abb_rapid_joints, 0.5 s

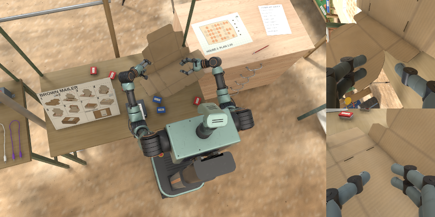R joints 19 11 92 61 -83 24, 590 -126 93, 34 76 -56, 93 -34 11, 32, tips 0 -25 146, 12 24 147, -12 23 146. L joints 25 5 97 45 -85 -43, 628 118 144, 47 -64 -61, -36 49 -79, 43, tips 0 31 146, 12 -30 147, -12 -30 147. Torso joints 736. Base. Camera -131 312 1601, 29 -14 -95, -28 -96 6
T_ROB_R: MoveAbsJ [19.3,11.1,92.0,60.5,-83.1,24.1], vmax, fine, tool0;
T_ROB_R: g_MoveTo 31.7;
T_ROB_R: Set_thumb [0.0,-25.1,145.6];
T_ROB_R: Set_index [11.5,24.0,146.8];
T_ROB_R: Set_middle [-11.5,23.4,146.1];
T_ROB_L: MoveAbsJ [24.9,5.3,96.9,44.8,-85.1,-43.1], vmax, fine, tool0;
T_ROB_L: g_MoveTo 43.2;
T_ROB_L: Set_thumb [0.0,30.8,145.6];
T_ROB_L: Set_index [11.5,-29.5,146.6];
T_ROB_L: Set_middle [-11.5,-29.6,146.6];
Set_torso [735.9];
Set_base [0.0,0.0,0.0];

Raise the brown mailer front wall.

T_ROB_R: MoveAbsJ [19.3,11.3,91.9,60.9,-83.0,23.9], vmax, fine, tool0;
T_ROB_R: g_MoveTo 32.2;
T_ROB_R: Set_thumb [0.0,-25.5,145.5];
T_ROB_R: Set_index [11.5,24.4,146.0];
T_ROB_R: Set_middle [-11.5,23.7,146.2];
T_ROB_L: MoveAbsJ [24.9,5.0,96.9,44.5,-85.1,-43.1], vmax, fine, tool0;
T_ROB_L: g_MoveTo 43.1;
T_ROB_L: Set_thumb [0.0,30.7,145.5];
T_ROB_L: Set_index [11.5,-29.9,146.6];
T_ROB_L: Set_middle [-11.5,-29.9,146.6];
Set_base [-8.3,-74.6,4.5];
